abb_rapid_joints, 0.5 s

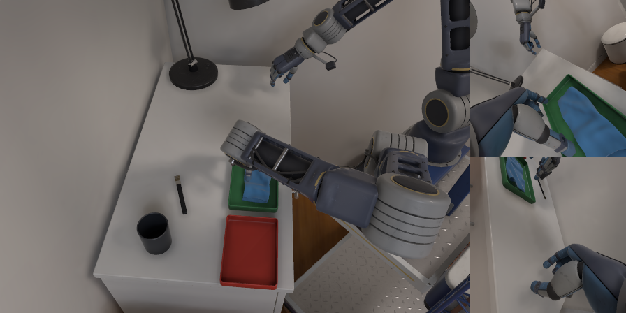R joints 19 22 43 122 59 12 -116, 629 79 76, 26 -1 -96, 28 96 6, 18, tips 13 18 105, 13 60 106, 5 36 63, -8 34 56. L joints -58 -57 -88 125 -28 49 -59, 453 366 71, 0 0 -100, -75 67 0, 55, tips 13 7 104, 13 -84 105, 5 -36 63, -8 -34 55. Torso joints 439. Camera 11 782 806, 50 -42 -76, -65 -76 0
T_ROB_R: MoveAbsJ [19.4,21.9,43.3,122.3,59.2,12.2,-116.4], vmax, fine, tool0;
T_ROB_R: g_MoveTo 17.6;
T_ROB_R: Set_thumb [12.7,18.2,104.5];
T_ROB_R: Set_index [13.0,60.4,105.6];
T_ROB_R: Set_middle [5.5,36.4,62.7];
T_ROB_R: Set_ring [-8.3,33.6,55.5];
T_ROB_L: MoveAbsJ [-58.0,-56.6,-88.4,125.4,-28.2,48.5,-59.4], vmax, fine, tool0;
T_ROB_L: g_MoveTo 54.6;
T_ROB_L: Set_thumb [12.6,6.8,104.4];
T_ROB_L: Set_index [12.5,-84.3,105.3];
T_ROB_L: Set_middle [5.1,-36.5,62.8];
T_ROB_L: Set_ring [-8.3,-34.2,55.5];
Set_torso [438.6];

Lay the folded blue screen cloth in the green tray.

T_ROB_R: g_MoveTo 18.2;
T_ROB_R: Set_thumb [12.8,17.6,104.6];
T_ROB_R: Set_index [12.9,60.6,105.6];
T_ROB_R: Set_middle [5.5,36.4,62.8];
T_ROB_R: Set_ring [-8.3,33.6,55.6];
T_ROB_L: MoveAbsJ [-69.4,-49.8,-90.4,114.2,-24.4,45.5,-48.6], vmax, fine, tool0;
T_ROB_L: g_MoveTo 54.9;
T_ROB_L: Set_thumb [12.4,6.7,104.4];
T_ROB_L: Set_index [12.5,-85.3,105.6];
T_ROB_L: Set_middle [5.3,-36.5,63.2];
T_ROB_L: Set_ring [-8.3,-34.3,55.5];
